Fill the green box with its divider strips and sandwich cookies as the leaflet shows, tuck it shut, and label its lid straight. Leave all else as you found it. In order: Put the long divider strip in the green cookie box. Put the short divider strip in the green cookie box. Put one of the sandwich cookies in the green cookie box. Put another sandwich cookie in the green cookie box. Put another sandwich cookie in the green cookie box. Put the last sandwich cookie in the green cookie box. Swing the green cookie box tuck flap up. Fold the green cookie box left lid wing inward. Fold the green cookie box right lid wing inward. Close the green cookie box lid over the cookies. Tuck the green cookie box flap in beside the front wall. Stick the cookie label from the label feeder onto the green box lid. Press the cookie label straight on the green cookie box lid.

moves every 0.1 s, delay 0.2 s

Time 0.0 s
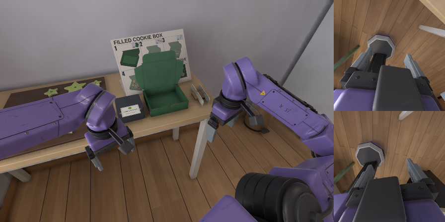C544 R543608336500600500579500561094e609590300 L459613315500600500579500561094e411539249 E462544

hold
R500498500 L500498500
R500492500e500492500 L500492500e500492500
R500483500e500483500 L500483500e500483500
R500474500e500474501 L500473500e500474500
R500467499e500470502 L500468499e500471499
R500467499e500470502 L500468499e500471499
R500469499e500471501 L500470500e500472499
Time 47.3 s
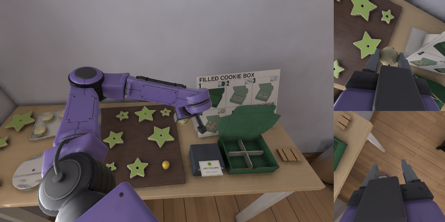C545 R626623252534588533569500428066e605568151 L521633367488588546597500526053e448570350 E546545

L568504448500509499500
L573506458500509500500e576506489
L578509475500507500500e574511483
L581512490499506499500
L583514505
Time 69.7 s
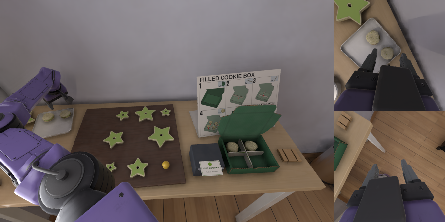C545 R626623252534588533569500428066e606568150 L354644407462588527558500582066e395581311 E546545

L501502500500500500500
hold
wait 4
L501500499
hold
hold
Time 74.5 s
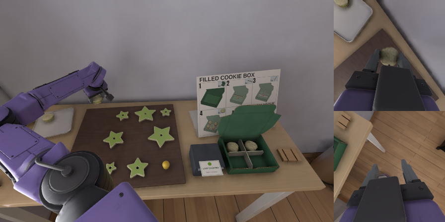C545 R626623252534588533569500428066e606568151 L419633406468588535574500568053e396576314 E546545

L588498485500510500500
L587498481500511500500
L587498478500512499500
L586498475500512499500
L585499472500512499500
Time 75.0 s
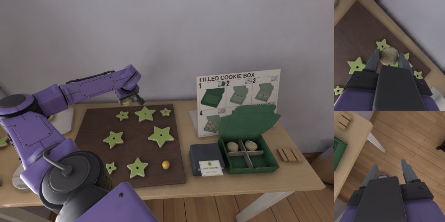C545 R626623252534588533569500428066e605568151 L458633400474588539583500555053e405576327 E546545

L583499469500512500500
L582499465500513500500
L580499461500513500500
L577500457500512500500e550502526
Re500503499 L574500453499512500500e553503524
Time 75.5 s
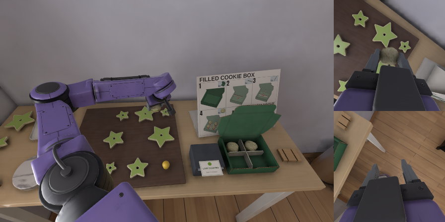C545 R626623252534588533569500428066e605568151 L490632388481588543591500541053e423576341 E546545

L572501449499511499500e557503520
L569501445499511499500e560502516
L566503441500510499500e564502512
L564503439500510500500e568504507
L564504439500510500500
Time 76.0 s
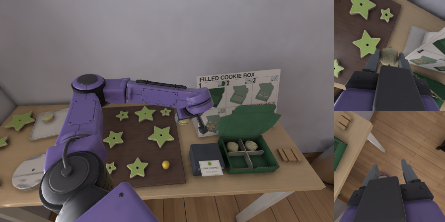C545 R626623252534588533569500428066e605568151 L522633366488588545597500525053e448577350 E546545

L567505444500509500500
L571508450500508499500
L575510460500506499500
L578512469499505499500e574511473
L581513477499504499500e572515465
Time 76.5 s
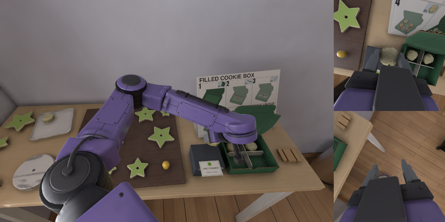C545 R626623252534588533569500428066e605568151 L554636340494588547599500511053e481578347 E546545

L581513481499504499500e566516459
L576513484500503499500
L568512486500503499500
L552510490
L537506493
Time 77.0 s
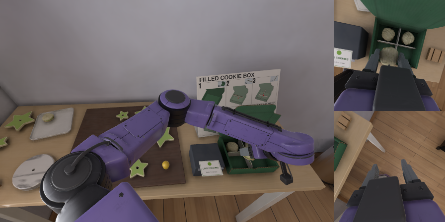C545 R626623252534588533569500428066e605568151 L588642331496588546600501507053e510584329 E546545

L520503498
hold
L501500503501501499500
hold
hold
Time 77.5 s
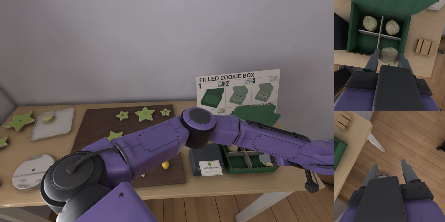C545 R626623252534588533569500428066e605568151 L598643328497589546600501506053e517585320 E546545

L500508505
L500517508
L500528512
L500533513
L499534511
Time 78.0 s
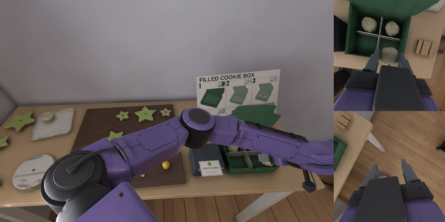C545 R626623252534588533569500428066e605568151 L598647331497588547600500505053e517588320 E546545

L499532508
L499525504
L500519502500500499505
L500510500
hold
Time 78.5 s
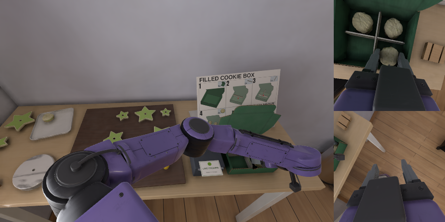C545 R626623252534588533569500428066e605568151 L597661334497588547600500505058e517594317 E546545

hold
hold
L500500500
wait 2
L500491499e500500502
L500481497
L500470495
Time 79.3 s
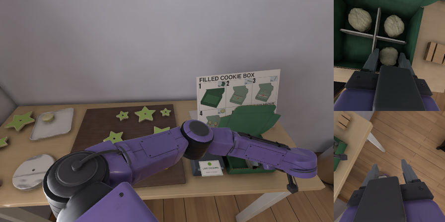C545 R626623252534588533569500428066e605568151 L597662334498588547600500505058e517595317 E546545

L499464493
L496457487
L491452482500500501508
L474456486
L453465496500499501500
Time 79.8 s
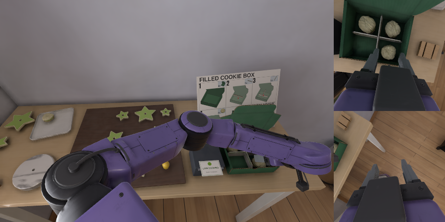C545 R626623252534588533569500428066e605568151 L596643329498588547600499505066e516586322 E546545

L432479511500497500500e448486551
L419488521e436490552
L414494527499496501500e428494547
L414496530499496501500e424494539
L417496535499494502500e423493530
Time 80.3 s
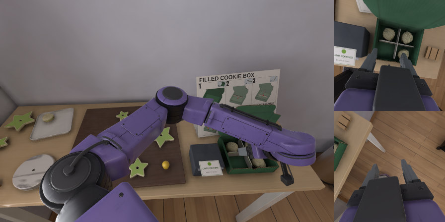C545 R626622252534588533569500428066e606568150 L570635333498588547600498507066e494579341 E546545

L421496543500493501500e420494522
L425497552500492502500e422497513
L430497558500491501500
L432497562500490501500
L433498562500489501500
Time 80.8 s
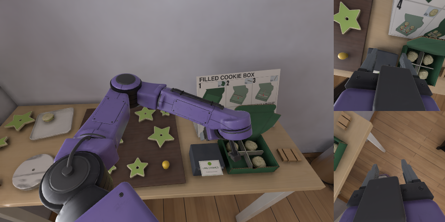C545 R626623252534588533569500428066e606569151 L534634355493588546598499518066e460578351 E546545

L432498560500489501500e435499488
L430498557500488501500e439500484
L426498553500488500500e441501479
L423498549500488501500
L420499543501488501500
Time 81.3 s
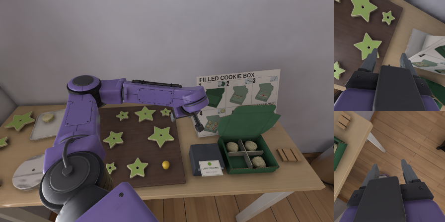C545 R626623252534588533569500428066e605568151 L507632378485589544595500532066e432577345 E546545

L418500539501487501500
L417501535501487500500
L416501532500487500500
L414502528500488500500
L413502524500488501500e467499468
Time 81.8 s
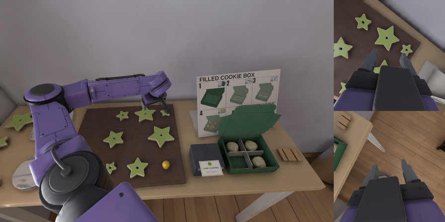C545 R626623252534588533569500428066e605568151 L468633397477589540586500551066e411576333 E546545

L412502520500489501500e471498467
L412501517500489501500e474497468
L411501512500490500500e477498468
L411502508501491500500
L410502503501492500500
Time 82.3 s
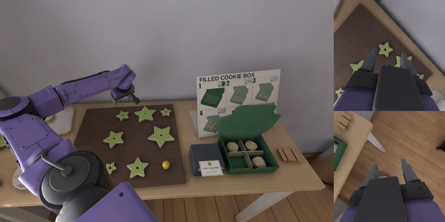C545 R626623252534588533569500428066e605568151 L434634404471589536578500563066e398576318 E546545

L411503499500492500500
L410503497500492501500
L411503495500493501500
L411503495501493501500
L411503494500493500500
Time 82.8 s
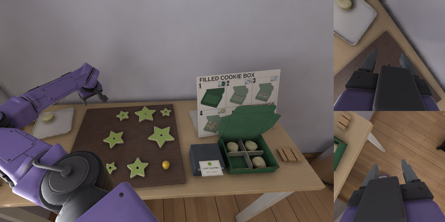C545 R626623252534588533569500428066e606568151 L395635404467589532570500572066e392577306 E546545

L410503494500493500500
L410502494500493500500
L411502495501494501500
L414504495501494501500
L429513496500495501500
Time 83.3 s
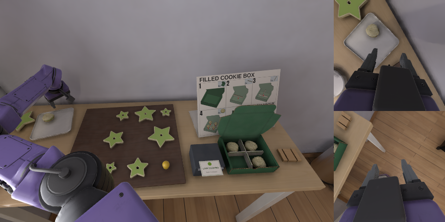C545 R626623252534588533569500428066e606568151 L352636402464589529561500579066e391579304 E546545

L447521497500496501500
L471525499
L486523500
L497515501
hold
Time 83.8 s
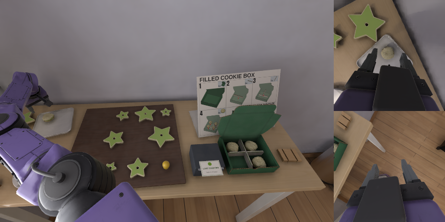C545 R626623252534588533569500428066e606568150 L333644400462589527558500582066e396583313 E546545

hold
hold
L500500500500499500500
hold
hold
L500509500
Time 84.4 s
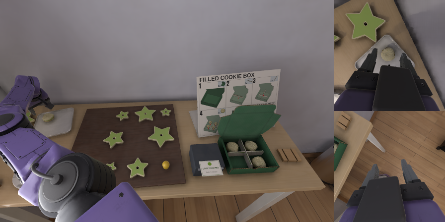C545 R626623252534588533569500428066e606568151 L333646400462588527557500582066e396584314 E546545

L500519500
L500531500
L500536501
L501533501
L501525500
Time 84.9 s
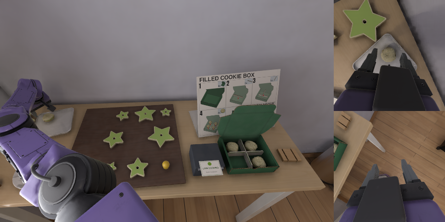C545 R626623252534588533569500428066e605568151 L333653400461588527557500582066e399588317 E546545

L501514500
hold
L500501500
L500500500500500500497
L500500500500500500496
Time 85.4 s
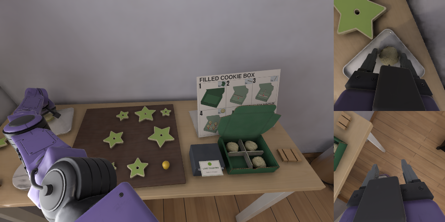C545 R626623252534588533569500428066e605568151 L333662401461588527557500582066e401591320 E546545

hold
L500500500500500500497
hold
L500500500500500500497
hold
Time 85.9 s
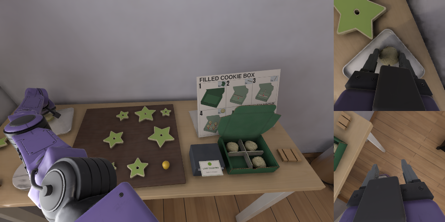C545 R626623252534588533569500428066e606568151 L333662401461588527557500582059e402592320 E546545

L500499500500500500497
hold
L500500499500500500497
hold
hold
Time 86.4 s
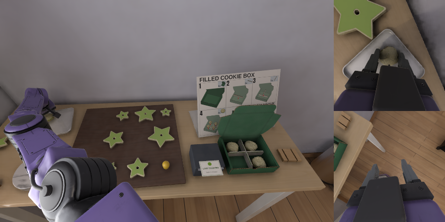C545 R626623252534588533569500428066e606568151 L333662401461588527557500582053e401591320 E546545

hold
hold
L500491500
L500480500
L500463500
L502451500
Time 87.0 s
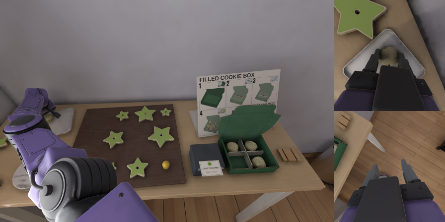C545 R626623252534588533569500428066e606568150 L333661400461588527557500582053e400590318 E546545

L510445500500501500500
L522446501500502500500
L544458503500504500500
L564472504500505500500
L580486505500506500500
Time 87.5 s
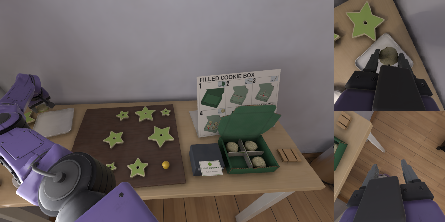C545 R626623252534588533569500428066e606568151 L340638401462588528559500581053e393580309 E546545

L586494505500506500500
L589498505500506500500
L590499505500506499500
L590499505500507499500
L590499505500507499500
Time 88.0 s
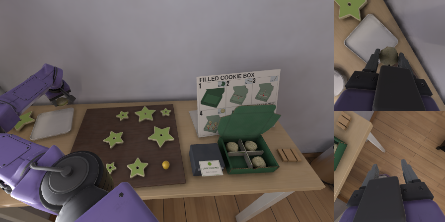C545 R626623252534588533569500428066e606568151 L376634403464588531566500575053e390576303 E546545

L590499505499507499500
L590499504499507499500
L590498502499507499500
L589499499500508500500
L589498495500509500500
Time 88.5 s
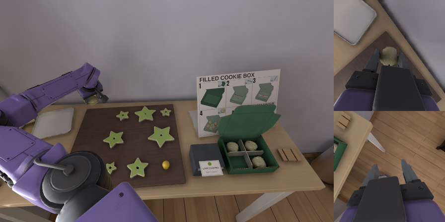C545 R626623252534588533569500428066e605568151 L414634405468588534573500568053e394574312 E546545

L589498491500509500500
L588498486500510499500
L587498482500511499500
L586498478500512500500
L585498474500512500500
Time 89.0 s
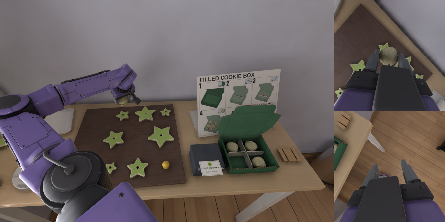C545 R626623252534588533569500428066e605568151 L453633401473588539582500557053e404575325 E546545

L584499471500512500500
L583499468500512500500
L581499464499512500500
L579499460500512500500
L577500455500512499500e551504525
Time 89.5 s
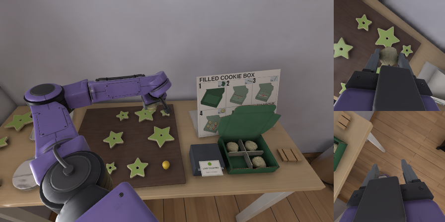C545 R626623252534588533569500428066e605568151 L486633390479588543590500543053e420576340 E546545

L574501451500512499500e555504522
L571502447499511499500e557507518
L568502444499511500500
L565503440500511500500
L564504439500510500500
